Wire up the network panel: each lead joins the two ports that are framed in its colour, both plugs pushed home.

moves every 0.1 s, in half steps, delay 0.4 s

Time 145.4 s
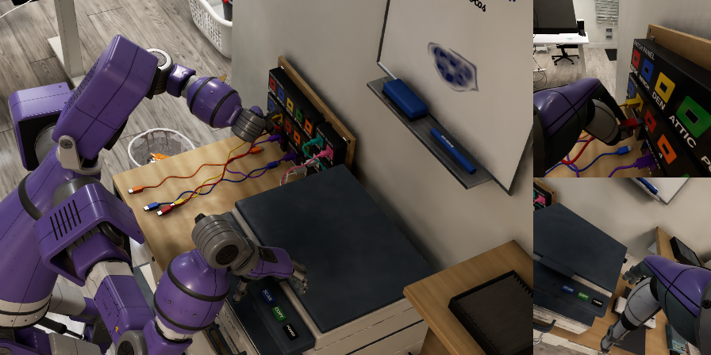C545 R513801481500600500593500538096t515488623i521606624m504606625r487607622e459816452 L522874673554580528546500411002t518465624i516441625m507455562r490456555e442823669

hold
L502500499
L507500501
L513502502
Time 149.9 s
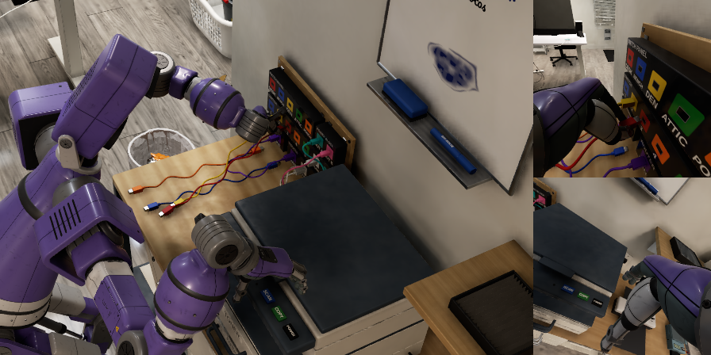C545 R513801481500600500593500538096t515488623i521606624m504606625r487607622e460816453 L524874674553580527543502410003t519466624i515440626m507455562r490456555e444824668

L500500500504510503500
hold
L500500500
hold
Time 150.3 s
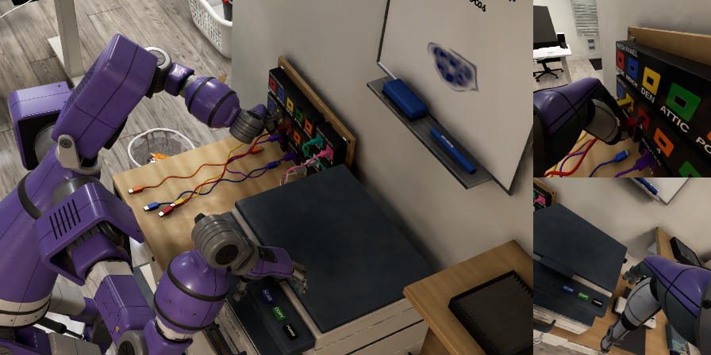C545 R513801481500600500593500538096t515488623i521606624m504606625r487607622e460816453 L524874674553582524528510405003t519466624i517440626m507455562r490456555e441822670

hold
L502500504
L504500507
L506500508t499487496
L507500505
L509500504
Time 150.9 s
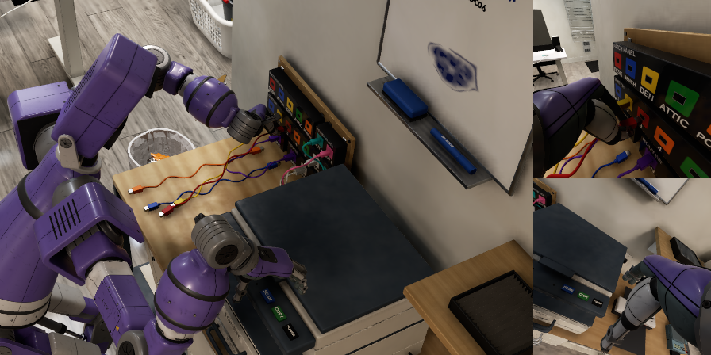C545 R513801481500600500593500538096t515488623i521606624m504606625r487607622e460816453 L524874674553582524526511404003t519466625i517440626m507455562r490456555e440822671

L508500502
L505498502t502486495i502516494
Lt503483494i502519492
Lt503479492i503522490
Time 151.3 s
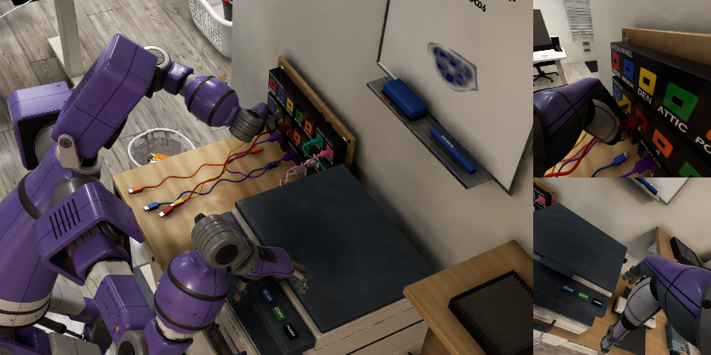C545 R513801481500600500593500538096t515488623i521606624m504606625r487607622e460816453 L525875676553582524526511404003t517466624i517440626m507455562r490456555e441822671

Lt502482494i503518493
Lt503479492i504521491
Lt503476490i504524489
Lt504471487i506529486
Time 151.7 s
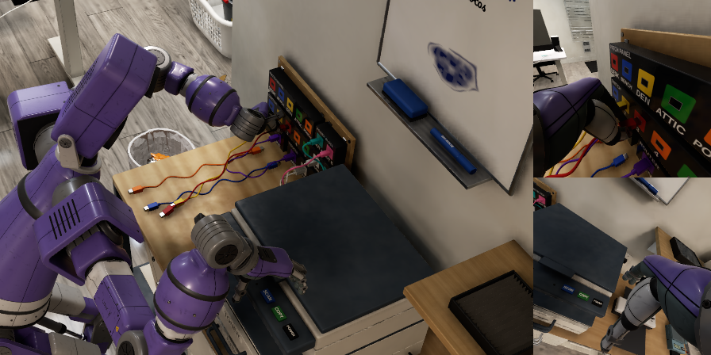C545 R513801481500600500593500538096t515488623i521606624m504606625r487607622e460816453 L526874676553582524526511404003t517466624i516441625m507455562r490456555e441822670

L504500498t504467484i506534482
L507498496i505534481
L507498496500496500500
L508500498500492500500
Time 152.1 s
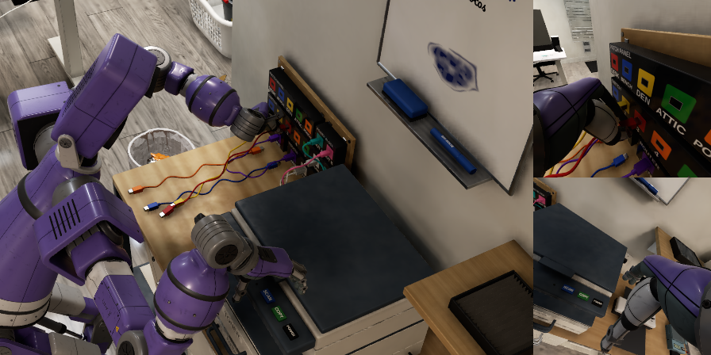C545 R513801481500600500593500538096t515488623i521606624m504606625r487607622e460816453 L525874676552582524526511404002t517465624i518440625m507455562r490456555e441822670

L511502499502490499500
L513502500502490499500
L513500500501490497500
L514500501501490497500
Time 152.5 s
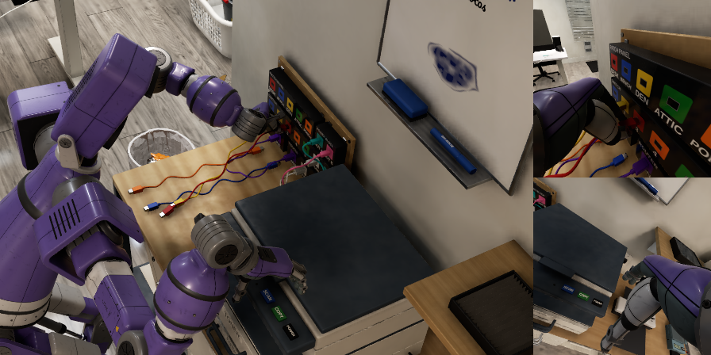C545 R513801481500600500593500538096t515488623i521606624m504606625r487607622e460816453 L526874676552582525528511405002t517465624i516441625m507455562r490456555e442822670

L517502502501492497500
L517502502502492499500
L518500504
L519500506
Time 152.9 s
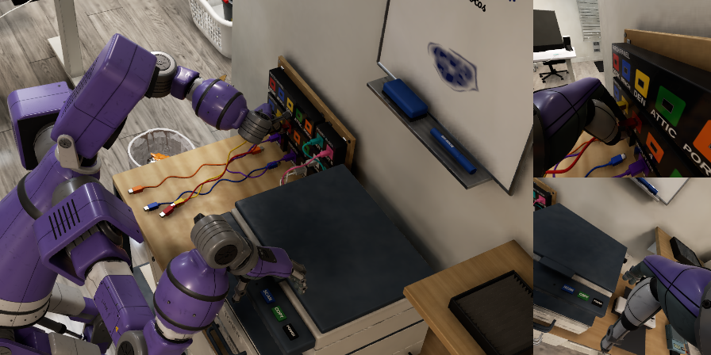C545 R513801481500600500593500538096t515488623i521606624m504606625r487607622e460816453 L527874676551581529535511407002t517465624i516441625m507455562r490456555e445823667

Lt504467484i507534482
hold
L515502503
hold
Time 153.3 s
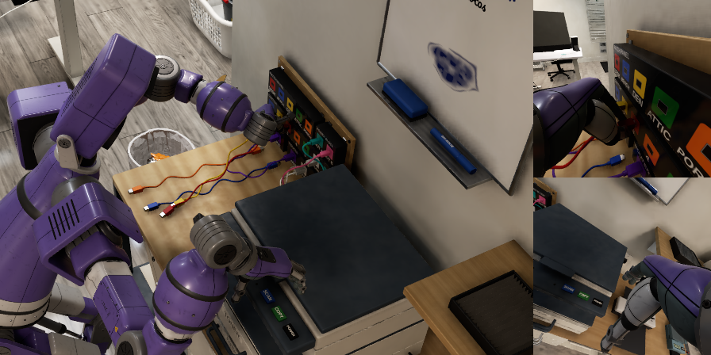C545 R513801480500600500593500538096t515488623i521606624m504606625r487607622e460816453 L528874676549581532540512409001t515464624i516440625m507455562r490456555e448824664

hold
L515502503499502498500
hold
hold
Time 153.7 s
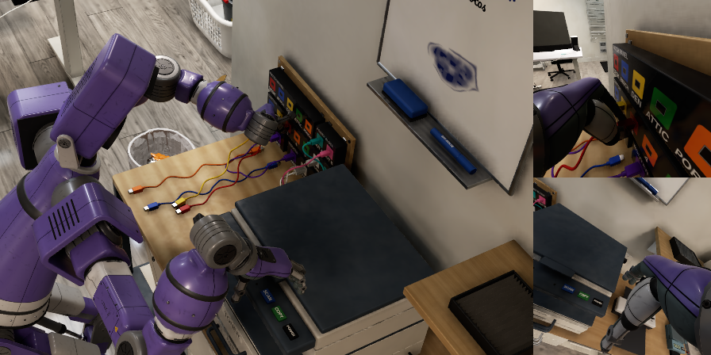C545 R513801480500600500593500538096t515488623i521606624m504606625r487607622e460816453 L529874676549581532540512409001t514464624i515439625m507455562r490456555e448824663

L514502504
L514500504
hold
L516500505
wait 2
